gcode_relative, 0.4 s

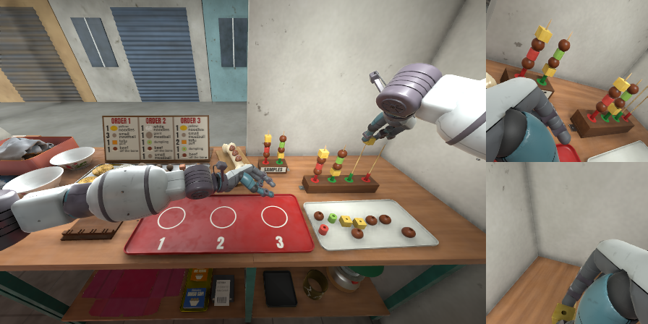R 848 -352 256, 48 15 -86, 28 -96 -1, 8, tips 22 39 153, 23 78 154, 9 56 79. L 681 -5 106, -7 -89 -44, -100 6 3, 16, tips 21 -32 153, 23 -83 155, 8 -54 92. Base. Head 10 34. Camera 241 16 509, 82 14 -56, 17 -98 0

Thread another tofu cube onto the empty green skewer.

T1 G91 G1 X3.4 Y1.6 Z-14.6 A0.0 B0.0 C0.0 S0.0
T2 G91 G1 X0.0 Y0.0 Z0.0 A0.0 B0.0 C0.0 S16.0
